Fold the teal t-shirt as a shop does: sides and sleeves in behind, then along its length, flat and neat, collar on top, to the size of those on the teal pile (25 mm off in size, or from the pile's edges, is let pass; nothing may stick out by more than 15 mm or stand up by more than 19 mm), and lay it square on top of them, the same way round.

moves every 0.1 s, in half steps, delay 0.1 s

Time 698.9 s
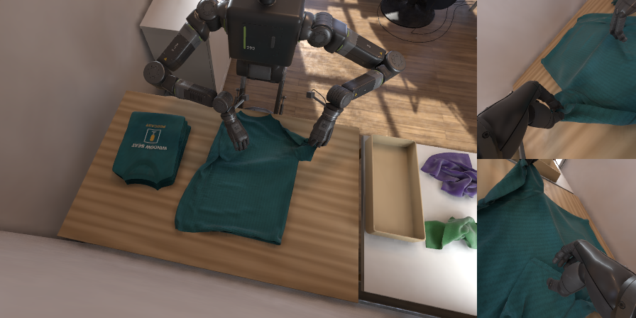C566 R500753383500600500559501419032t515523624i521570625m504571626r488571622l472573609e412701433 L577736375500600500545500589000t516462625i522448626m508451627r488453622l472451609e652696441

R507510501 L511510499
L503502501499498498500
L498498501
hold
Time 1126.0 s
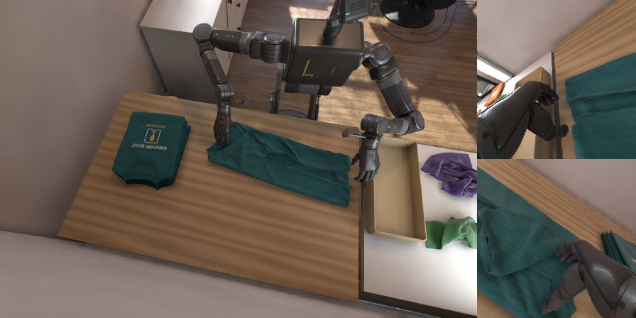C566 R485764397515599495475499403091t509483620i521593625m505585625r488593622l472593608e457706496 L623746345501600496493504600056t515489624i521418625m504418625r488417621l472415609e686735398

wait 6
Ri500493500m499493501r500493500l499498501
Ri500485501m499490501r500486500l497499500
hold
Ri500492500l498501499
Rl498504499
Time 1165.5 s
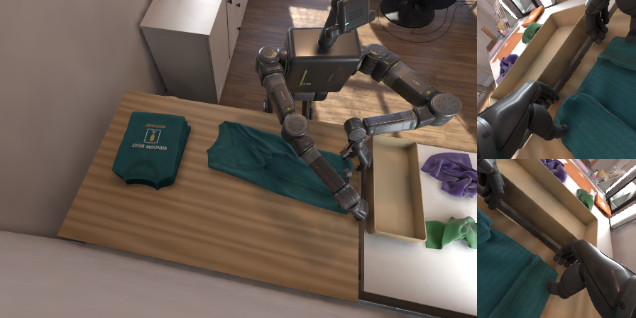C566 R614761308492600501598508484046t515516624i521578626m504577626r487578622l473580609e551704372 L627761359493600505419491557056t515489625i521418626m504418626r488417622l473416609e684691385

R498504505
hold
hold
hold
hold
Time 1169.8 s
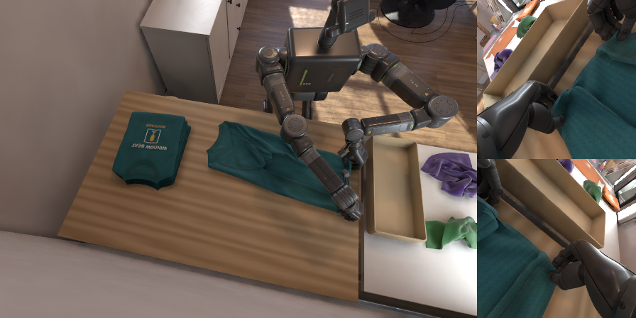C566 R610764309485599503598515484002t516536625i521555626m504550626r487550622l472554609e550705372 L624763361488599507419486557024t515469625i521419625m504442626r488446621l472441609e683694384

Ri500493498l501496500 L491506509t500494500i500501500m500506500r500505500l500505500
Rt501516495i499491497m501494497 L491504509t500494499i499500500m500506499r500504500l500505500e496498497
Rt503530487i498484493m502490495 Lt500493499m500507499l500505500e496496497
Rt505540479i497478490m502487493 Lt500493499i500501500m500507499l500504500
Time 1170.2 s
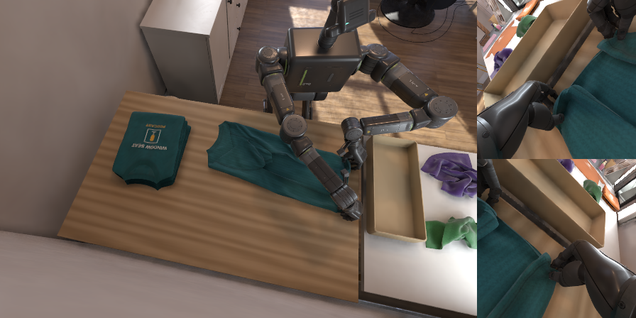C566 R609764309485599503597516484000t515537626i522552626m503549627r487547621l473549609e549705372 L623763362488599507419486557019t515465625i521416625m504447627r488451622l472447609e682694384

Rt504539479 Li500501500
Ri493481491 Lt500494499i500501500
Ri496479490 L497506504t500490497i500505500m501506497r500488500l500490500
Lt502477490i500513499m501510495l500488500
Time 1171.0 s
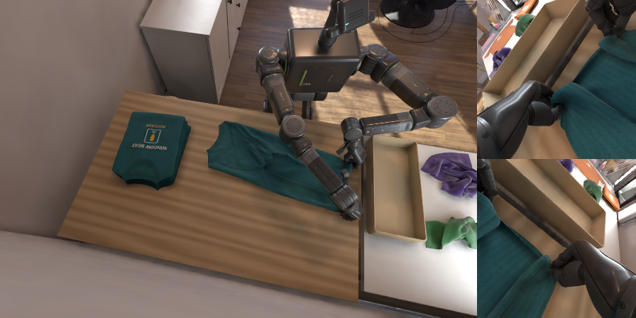C566 R609764309485599503598516484000t514540625i522551626m503549627r487547621l473549609e549706371 L622764362488599508419485557000t522445619i521429624m506452626r488441622l472439609e682694384

Lt499483490i500511498m501504498r500502500l500502500
Lm500501499
hold
Lm500502499r500501500l500501500
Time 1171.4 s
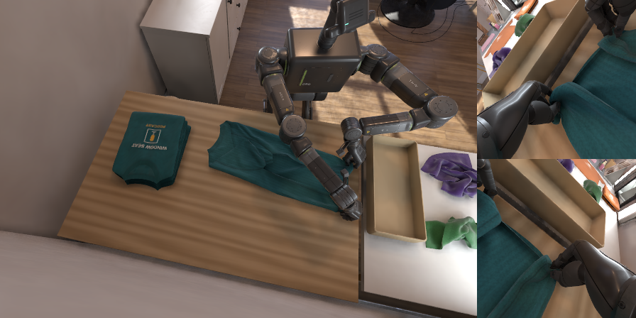C566 R609764309485599503598516484000t514540625i522551626m503549627r487547621l473549609e549706371 L622764362487599508419485557000t522440617i521427625m505459622r488443622l472441609e682694384

hold
Li499513497
Lm499505497
hold
R496496502 L499498503
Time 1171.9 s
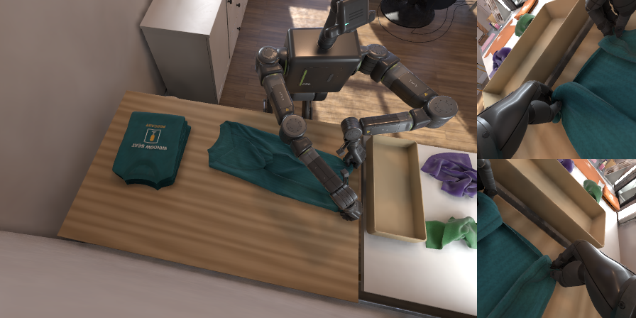C566 R609764309485599503598516484000t514540625i522551626m503549627r487547621l473549609e549706371 L622764362487599508419485557000t524439617i521427625m505460622r488444622l473441609e682694384

R496488502499500498500 L497490504499500498500
R496478502498500496500 L497482504498500496500
R496470505499500494500 L495472503497500495500
R494468506499500494500 L493468504497500495500
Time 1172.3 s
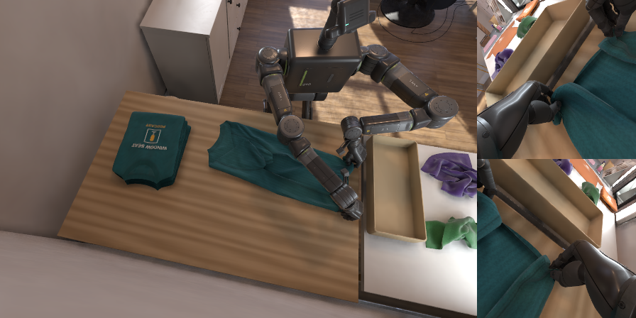C566 R609761308486599502598514484000t514540625i522551626m503549627r487547621l473549609e547705371 L622761363489599508419487557000t523439617i520426625m505462621r488444622l473441609e682693383

R491466505499500494500 L491466505497500495500e488476495
R493464504499500494500 L491464505497502495500e486462496
R491462505499500494500e477480494 L491462505e483448498
R489460506500500496500 L491462505498500496500e485442501
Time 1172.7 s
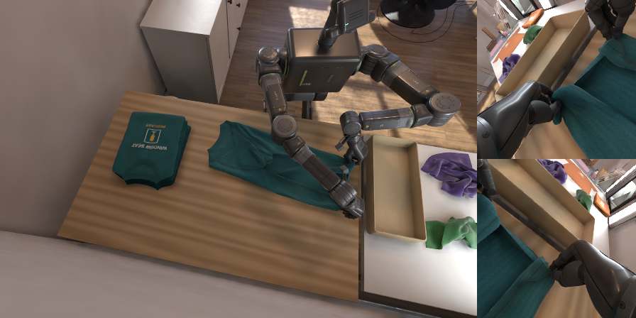C566 R608754309491600501598509484000t514540625i522551626m503549627r487547621l473549609e540702369 L621754363493600505419491558000t522438617i520426625m505462621r488444622l473441609e679687382

R488460507500498496500 L488460504498500496500e480448501
R488460507500498496500 L487462505498500496500e482460500
R488462507500498496500 L485462506498502496500e480456501
R485466506500500496500 L487466505498502496500e478456505
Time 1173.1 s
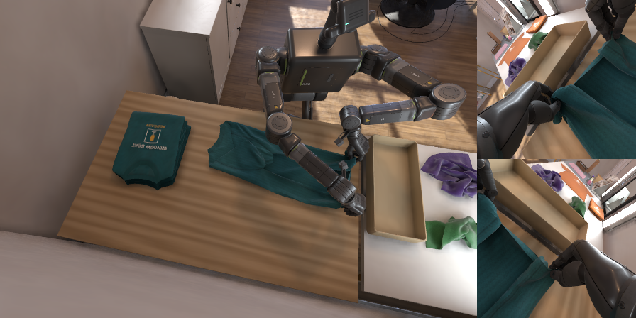C566 R606746310494600501599506485000t514540625i522551626m503549627r487547621l473549609e534697368 L618746364495600504419494559000t522438617i520426625m505462621r488444622l473441609e674674383

R486466507 L487468505e479456507
R486476507501500497500 L488474507499500498500e480466506
R489474506 L488474504e483468507
R491482505499500498500 L493482504499500498500e485474506
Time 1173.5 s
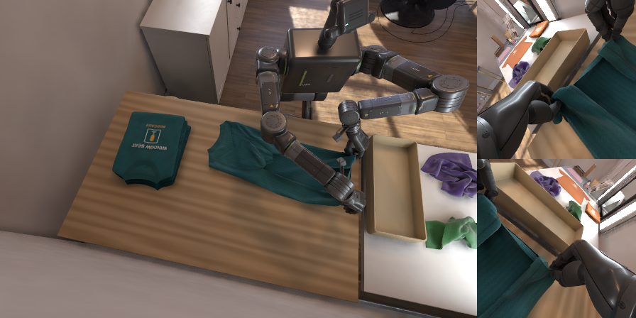C566 R603740311496600501599504485000t514540625i522551626m503549627r487547621l473549609e529695368 L616740364497600503419496559000t522438617i520426625m505462621r488444622l473441609e670665384

R496488505 L496490502499500498500e492488502
hold
L499498503
L499498503
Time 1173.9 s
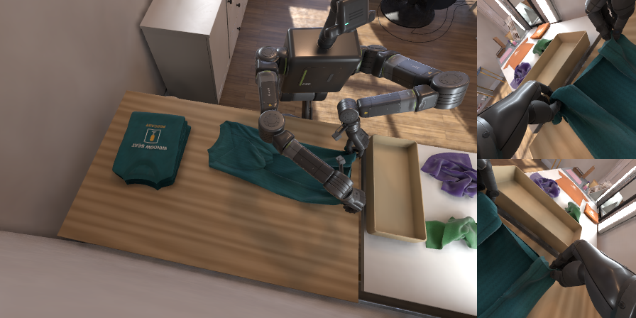C566 R603738311497600501599503485000t514540625i522551626m503549627r487547621l473549609e528694368 L615739364497600502419497559000t522438617i520426625m505462621r488444622l473441609e669663385

hold
hold
R501498502
hold
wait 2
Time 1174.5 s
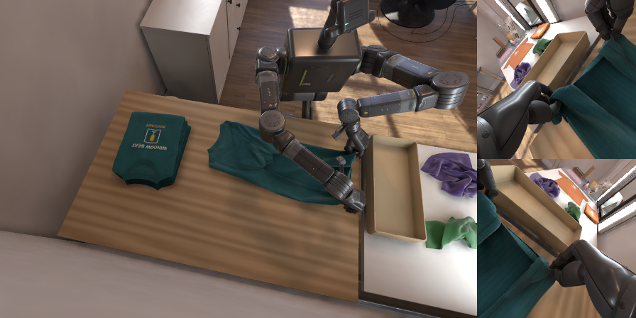C566 R603739311497600501599503485000t514540625i522551626m503549627r487547621l473549609e528694368 L615739365497600502419497559000t522438617i520426625m505462621r488444622l473441609e669663385

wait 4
R503508501 L503506501
R506516499501500502500 L506516499501500502500
R509524500500500504500 L509524500
R511526499 L511526499502498504500
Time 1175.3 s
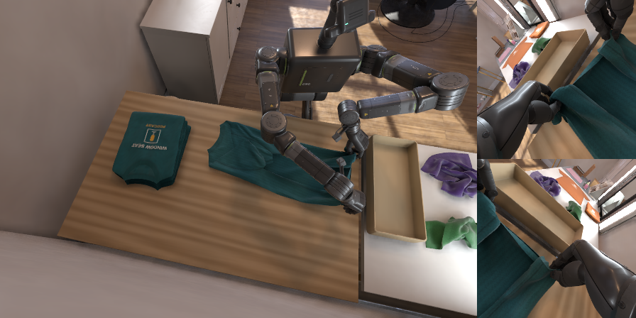C566 R604742310495600501599505485000t514540625i522551626m503549627r487547621l473549609e531696368 L617742364497600503419495559000t522438617i520426625m505462621r488444622l473441609e670665384

R511532499499500503500 L511532499502498504500
R512536498500502504500 L511534499502500504500
R511538499500502504500 L511536499502500504500
R511538499500500504500 L512538498502498504500
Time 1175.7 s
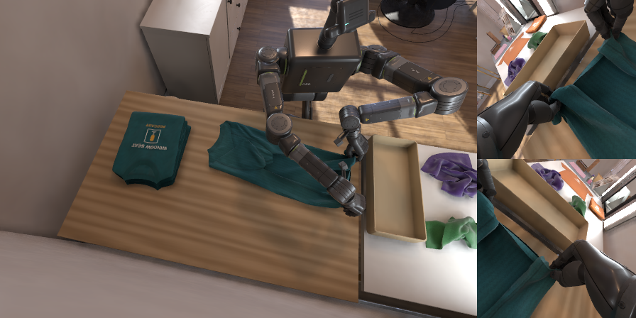C566 R607750310492600501598508484000t514540625i522551626m503549627r487547621l473549609e536699369 L619750364494600505419492558000t522438617i520426625m505462621r488444622l473441609e673671384

R508538498500500504500 L510538497502498504500
R506536499500502504500 L508534498502498504500e508518498
R504534500500502504500 L506532499502500504500
R503530501500500504500 L504528500502500504500
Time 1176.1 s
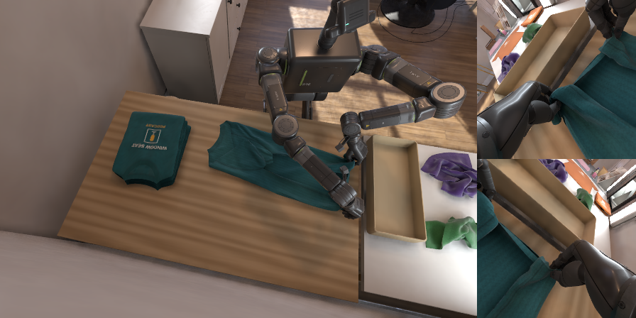C566 R609758309489599502598511484000t514540625i522551626m503549627r487547621l473549609e541703369 L621757363491599506419489557000t522438617i520426625m505462621r488444622l473441609e675675383

R504524503 L504526500502500504500
R502520504499500503500 L503520501502500504500
R499512503499500503500 L500510500
hold
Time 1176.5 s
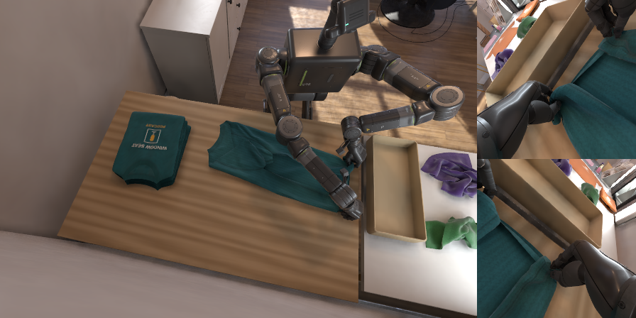C566 R610763309486599502598514484000t514540624i522551626m503549627r487547621l473549609e546705371 L622762362488599508419486557000t522438617i520426625m505462621r488444622l473441609e677679383

hold
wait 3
L500498500t496491494i501512498m500498501r500498500l500498500
Lt494511503i501507499m499488503r500491501l499491501
L502498499t493532507i501500500m499471505r500485500l500484500
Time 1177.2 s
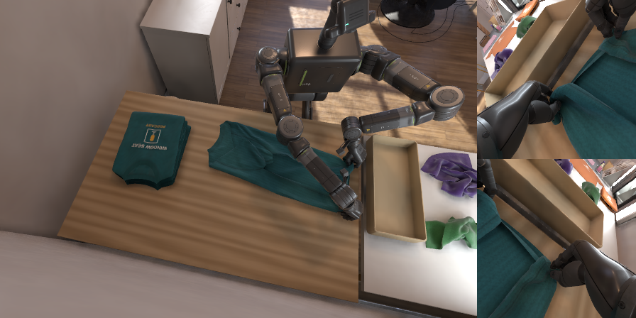C566 R609763309486599502598514484000t514540624i522551626m503549627r487547621l473549609e546706371 L622763362488599508419486557000t522439617i520426625m505461621r488442622l473440609e677679383

L502496499t494538508i501497501m499469505r500483500l500488500
L504496498t494541505m500474502r500488499l501490499
L504496498t497523501m500482499l500493499
L504496498499500498500t499509500m500492500
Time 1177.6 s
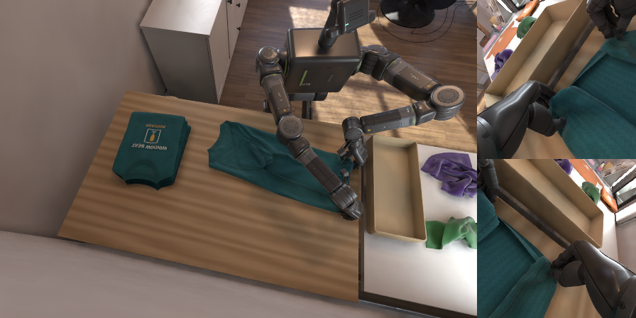C566 R610763309486599502598514484000t514540624i522551626m503549627r487547621l473549609e546705371 L623762362488599508419486557039t515480625i521424626m504428625r488424622l473425609e678679383

L505496497m500498500l500498500
L507494496499500498500t500498500
L509494495499500498500
L508494494498500496500
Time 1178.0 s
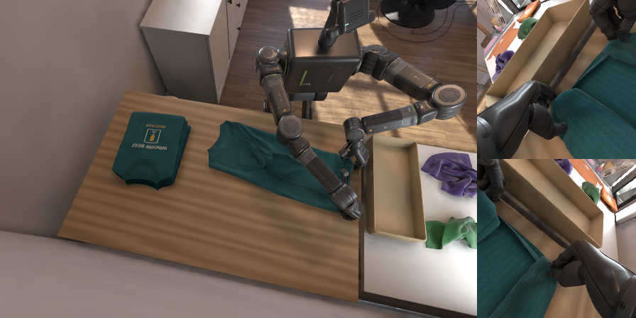C566 R609763309486599502598514484000t514540624i522551626m503549627r487547621l473549609e546705371 L625762360490599507419487557045t515483624i521423626m504423625r488423621l473421609e679678384

L506494494
L503492496498502496500
L501490497496504497500
L497482499496506497500
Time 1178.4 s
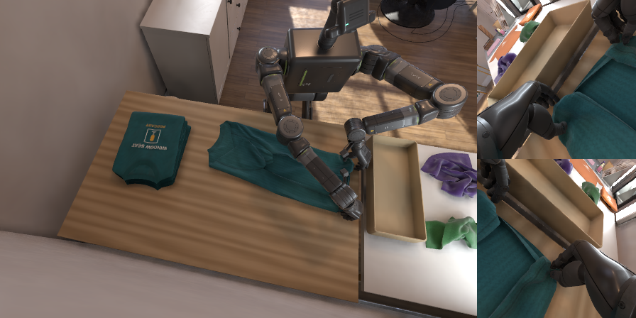C566 R609763309486599502598514484000t514540624i522551626m503549627r487547621l473549609e546705371 L626761359492600506420490559045t515483624i521423626m504423625r488423621l473421609e679677385

L498472501498510496500
L496464502498512496500e501474511
L496462500496512497500
L494468501496512497500
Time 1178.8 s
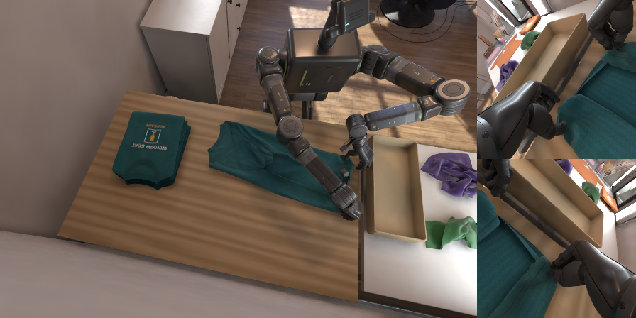C566 R609763309486599502598514484000t514540624i522551626m503549627r487547621l473549609e546705371 L626755359494600505424493564045t515483624i521423626m504423625r488423621l473421609e680674386

L496476500498512496500
R499498503 L495482498498516496500
L491488496496520497500
L486492496497522499500
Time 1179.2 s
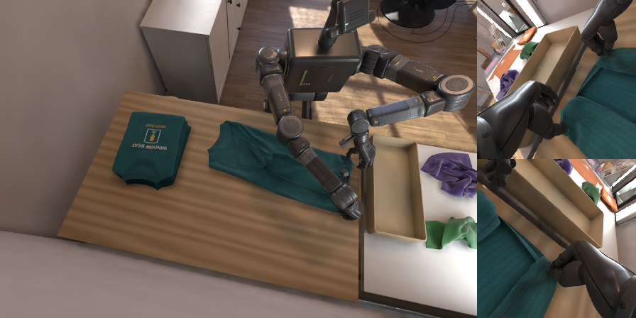C566 R610763309486599502598514484000t514540624i522551626m503549627r487547621l473549609e546705371 L626750358497600503431495572045t515483624i521423626m504423625r488423621l473421609e680671388

L485492497499524498500
L482492496499524498500
L478494493497522499500
L476494493497522499500e492494498
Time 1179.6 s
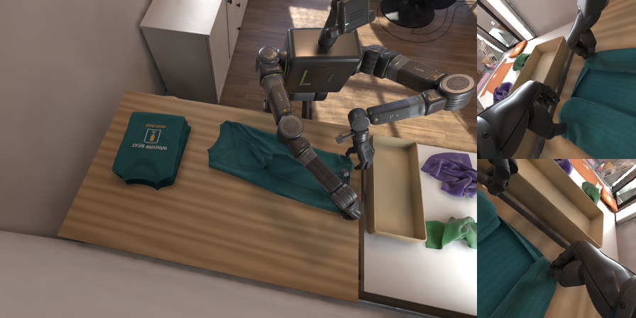C566 R610763309486599502598514484000t514540624i522551626m503549627r487547621l473549609e546705371 L622749357498600502446497584045t515483624i521423626m504423625r488423621l473421609e681670388

L473494492497524499500e487490498
L470494491497522499500e488496495
L469496489497522499500
L468496490497524499500
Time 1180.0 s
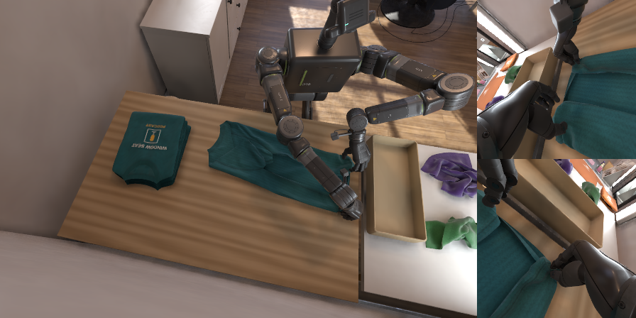C566 R610763309486599502598514484000t514540624i522551626m503549627r487547621l473549609e546706371 L617749355499600501459499591045t515483624i521423626m504423625r488423621l473421609e679669387

L468496490497522499500
L478498493
L493498499500504500500
hold
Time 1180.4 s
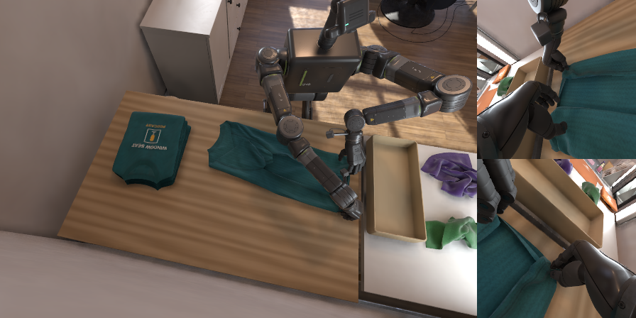C566 R610763309486599502598514484000t514540624i522551626m503549627r487547621l473549609e546705371 L612749352500600500471500596045t515483624i521423626m504423625r488423621l473421609e677669386

hold
L491500500500504500500
L484502495500508500500
L480504492500510500500
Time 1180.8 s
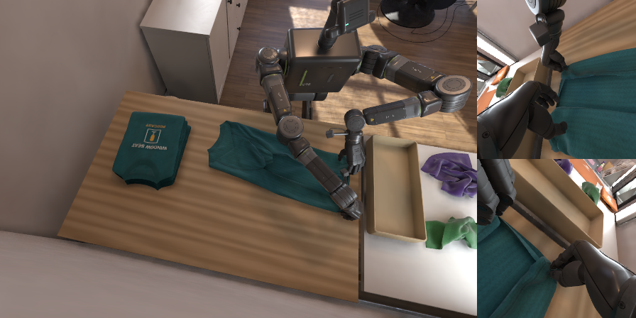C566 R610763309486599502598514484000t514540624i522551626m503549627r487547621l473549609e546705371 L611749352500600500473500596045t515483624i521423626m504423625r488423621l473421609e677669386

L478508493499512498500
L479512495499514498500
L480514497500514500500
L485516497498516501500e500508496
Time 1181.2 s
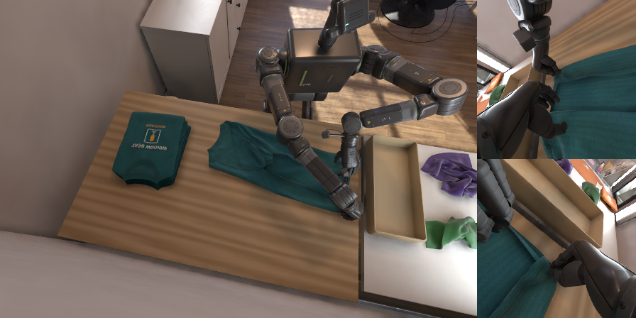C566 R610763309486599502598514484000t514540624i522551626m503549627r487547621l473549609e546706371 L607751350501600500482500598045t515483624i521423626m504423625r488423621l473421609e674671384

L487520498500516500500e497510495
L493522499500510500500e497514495
L497524499500504500500e499516494
L498526501
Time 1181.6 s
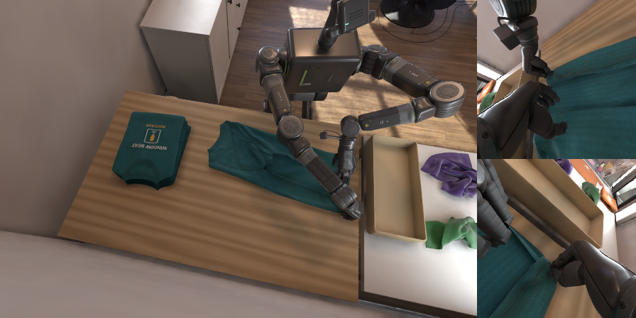C566 R610763309486599502598514484000t514540624i522551626m503549627r487547621l473549609e546706371 L605757350500600500492500600045t515483624i521423626m504423625r488423621l473421609e674674383

L498526501
L499524503
L499520503
L499510503
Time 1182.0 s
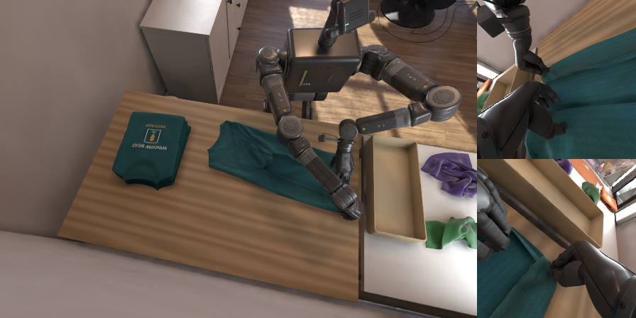C566 R610763309486599502598514484000t514540624i522551626m503549627r487547621l473549609e546705371 L605762350500600500492500600045t515483624i521423626m504423625r488423621l473421609e673678381

hold
hold
L497498504t500497500i500504500m500502500r500502500l500503500
L497498506t500495500i500506500m500505500r500505500l500505500
L498498508i500506500
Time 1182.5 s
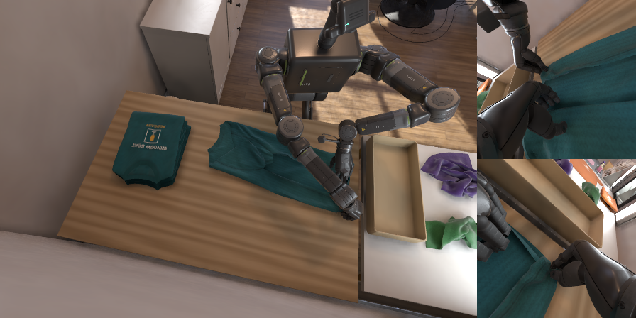C566 R610763309486599502598514484000t514540624i522551626m503549627r487547621l473549609e546705371 L605763350500600500491500600042t515481624i521425626m504425625r488424621l473423609e673678381

L498498508t500496500i500506500m500505500r500505500l500505500
L499498507t500496500i500506500m500505500r500505500l500505500
L498498508t500496500i500506500l500505500
L498498508t500496500i500506500m500505500r500504500l500505500
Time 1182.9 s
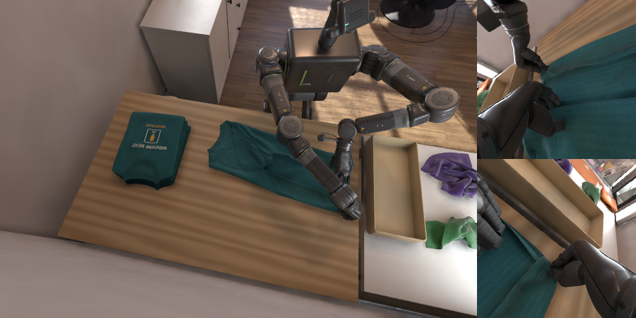C566 R610763309486599502598514484000t514540624i522551626m503549627r487547621l473549609e546705371 L605763352500600500492500600028t515476624i521434626m504432625r488432621l473430609e673679381

L498498508t500496500i500506500m500505500r500504500l500505500
Lt500496500i500507499r500504500l500505500
L498498505t500496500i500507499m500505500r500504500l500505500
L498498508t500496500i500506500m500505500r500504500l500505500
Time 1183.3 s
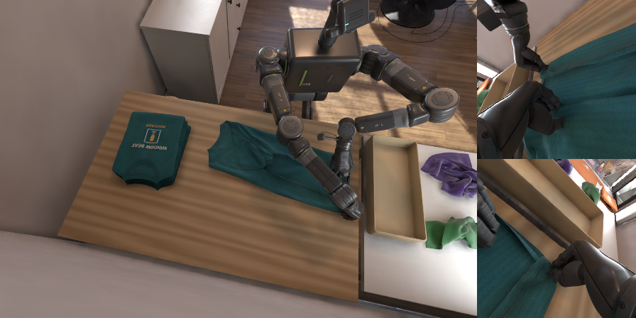C566 R610763309486599502598514484000t514540624i522551626m503549627r487547621l473549609e546705371 L605763352500600500492500600018t515472624i521441625m504436625r488436621l473435609e673679381

L498498508t500495500i500504500m500505500r500504500l500505500
L498498508t500495500i500505500m500505500r500504500l500505500
L498498508t500495500i500506500m500505500r500504500l500505500
L499498507t500495500m500505500r500505500l500505500
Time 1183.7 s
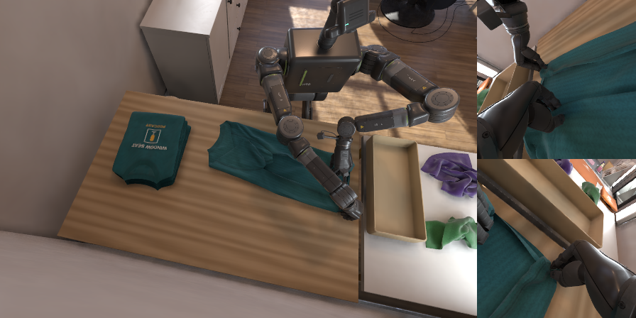C566 R610763309486599502598514484000t514540624i522551626m503549627r487547621l473549609e546705371 L605763354500600500491500600007t515466624i521447626m504443625r488441621l473442609e673679381

L499498507t500495500i500506499m500505500r500505500l500505500
Lt500494500m500505500r500505500l500505500
Lt500493500m500505500r500505500l500505500
Lt500497499i499502499m500506500r500505500l500504500
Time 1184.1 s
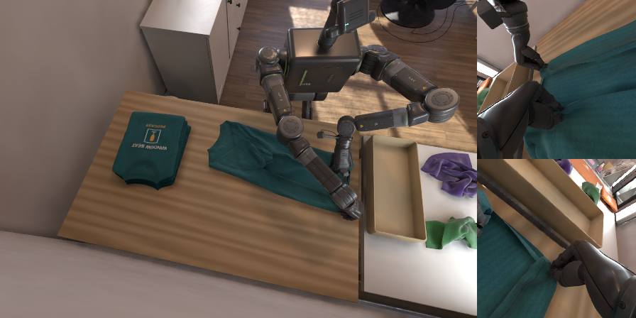C566 R610763309486599502598514484000t514540624i522551626m503549627r487547621l473549609e546705371 L605763355500600500492500600000t515465626i522451625m504448626r488446622l473448609e673679381

Lt501487496i499507497m500503498r500506500
Lt503473489i498514494m501506496
Lt505460481i497519491m501509494
Lt505458478i497521489
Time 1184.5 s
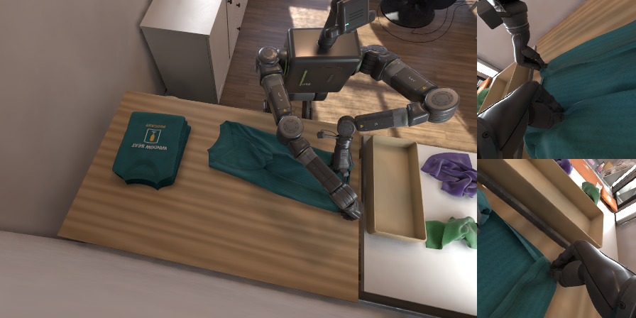C566 R610763309486599502598514484000t514540624i522551626m503549627r487547621l473549609e546705371 L605763355500600500492500600000t515464626i521452625m504451625r487452622l473451609e673679381

hold
Lt505460479
hold
hold
Lm501510495
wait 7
L497488504e496488502
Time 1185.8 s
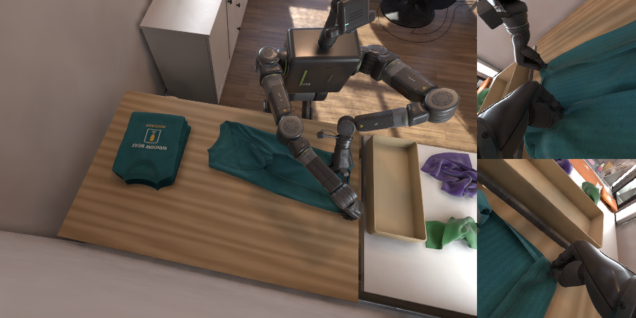C566 R610763309486599502598514484000t514540624i522551626m503549627r487547621l473549609e546705371 L605763355500600500492500600000t515462625i522450626m504451625r488453622l473451609e673679381

L497480504503500501500e498482505
L498474505504500500500
L499470507504500500500
L501468511505500502500
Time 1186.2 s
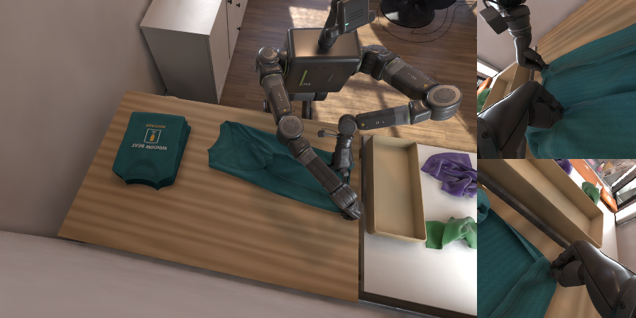C566 R610763309486599502598514484000t514540624i522551626m503549627r487547621l473549609e546705371 L605760355500600502492498600000t515462625i522450626m504451625r488453622l473451609e673676382

L500468513507500501500
L499470516507500501500
L500472518509500500500
L501474520509500500500
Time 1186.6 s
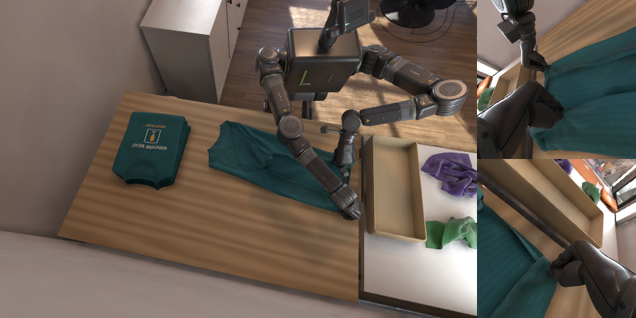C566 R610763309486599502598514484000t514540624i522551626m503549627r487547621l473549609e546705371 L605754358499600507492493599000t514461625i522450626m504451625r488453622l473451609e676672384

L500476521507500501500
L500480521507500501500e503484510
L499486519
L499492512
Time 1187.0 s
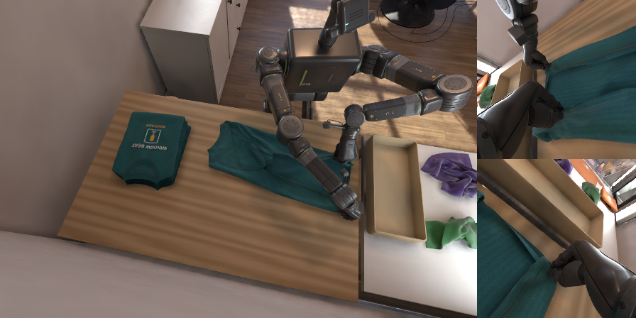C566 R610763309486599502598514484000t514540624i522551626m503549627r487547621l473549609e546706371 L605749362499599512492487599000t514461625i522450626m504451625r488453622l473451609e677668387

L497496504502500499500
L498498501
hold
hold
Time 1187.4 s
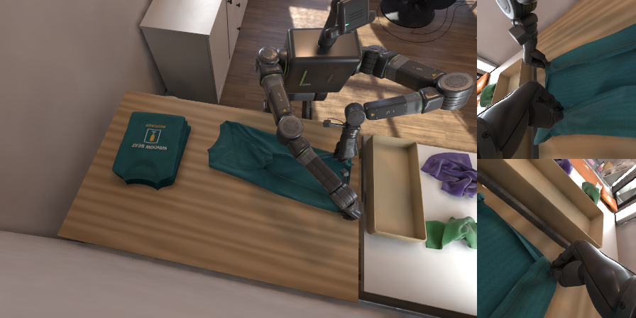C566 R610763309486599502598514484000t514540624i522551626m503549627r487547621l473549609e546706371 L605748363499599514492486599000t514461625i522450626m504451625r488453622l473451609e677668387

hold
hold
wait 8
L494500501498502501500
L488504499
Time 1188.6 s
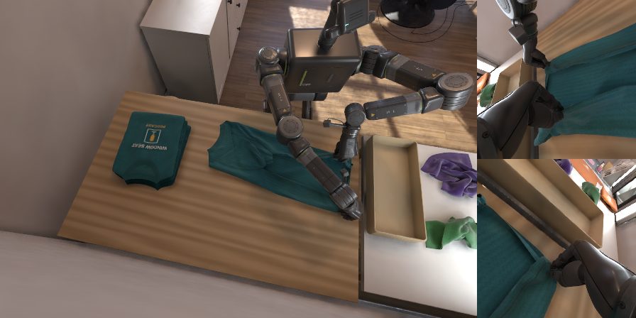C566 R610763309486599502598514484000t514540624i522551626m503549627r487547621l473549609e546706371 L605748363499599514492486599000t514461625i522450626m504451625r488453622l473451609e677668387

L485508497496502500500
L484510495495502498500
L483512493495502498500
L482514491496504500500
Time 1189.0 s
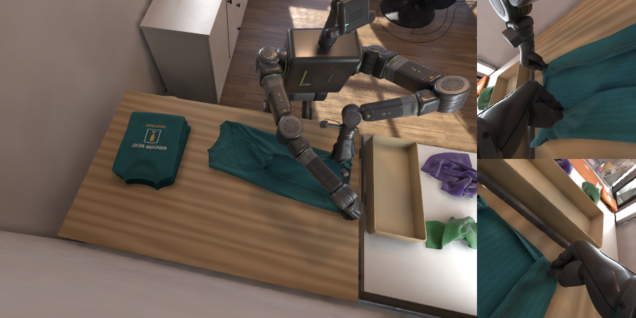C566 R610763309486599502598514484000t514540624i522551626m503549627r487547621l473549609e546706371 L603750362499599511493489599000t514461625i522450626m504451625r488453622l473451609e675669385

L483516493494504501500
L485516492493504499500
L486516491493504499500
L487516493493502499500
